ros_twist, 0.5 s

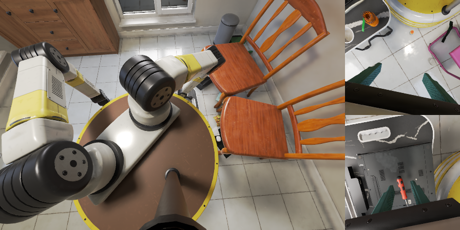R 151 -469 351, 0 0 -100, -75 66 0, 44. L 511 -30 465, 0 0 -100, 0 100 0, 110. Camera -101 -45 1375, 23 -28 -93, -77 -64 0

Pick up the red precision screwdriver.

right_twist: {linear: {x: 0.006, y: -0.011, z: -0.076}, angular: {x: -0.01, y: -0.01, z: 0.09}}
right_gripper: {position: 0.036}
left_twist: {linear: {x: 0.000, y: 0.000, z: 0.000}, angular: {x: 0.00, y: 0.00, z: 0.00}}
left_gripper: {position: 0.110}
